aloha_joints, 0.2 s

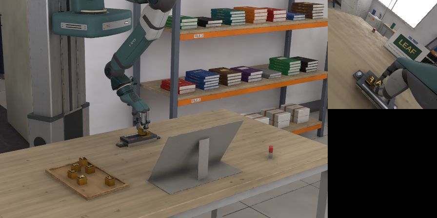R joints 13 88 136 -81 11, 298 -32 55, 4 10 -99, 93 -36 0, 10, tips 15 28 124, 15 63 125, 7 44 64. Torso joints 935. Base. Camera 1153 -1647 676, -41 87 -29, 90 43 2
[0.222, 1.538, 2.368, -1.418, 0.185, 0.10, 0.015, 0.028, 0.124, 0.015, 0.063, 0.125, 0.007, 0.044, 0.064, 0.935, 0.000, 0.000, 0.000]

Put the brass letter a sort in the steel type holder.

[0.224, 1.549, 2.358, -1.421, 0.202, 0.00, 0.017, 0.047, 0.118, 0.018, 0.045, 0.119, 0.007, 0.045, 0.063, 0.935, 0.000, 0.000, 0.000]
